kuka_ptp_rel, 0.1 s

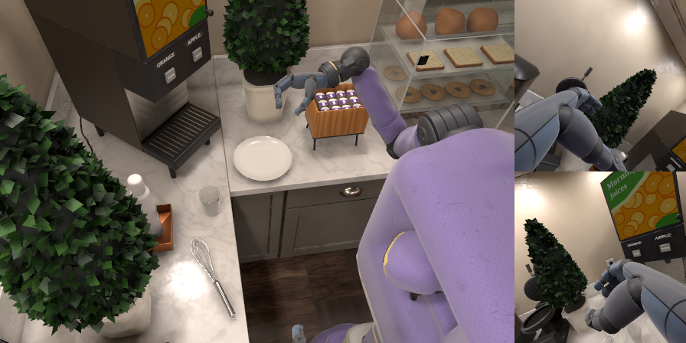R joints -15 32 67 131 89 -78 46, 306 -454 1367, 53 73 -43, 84 -53 12, 33, tips 17 18 105, 26 66 106, 7 66 106. L joints 31 28 -21 132 -140 53 -84, 453 82 1416, 19 -98 -11, -98 -18 -5, 83, tips 17 11 104, 26 -92 107, 7 -92 107. Torso joints 583. Camera 490 229 1996, -10 -62 -78, -99 15 1

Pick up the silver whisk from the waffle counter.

R: PTP_REL {A1 0.07, A2 -0.93, A3 -4.07, A4 -0.53, A5 -2.18, A6 1.61, A7 -4.43}
R: GRIP(31.5)
R: SET_thumb({thumb_x -0.6, thumb_y -10.3, thumb_z 0.7})
R: SET_index({index_x 0.0, index_y 7.7, index_z 1.5})
R: SET_middle({middle_x 0.0, middle_y 3.7, middle_z 0.5})
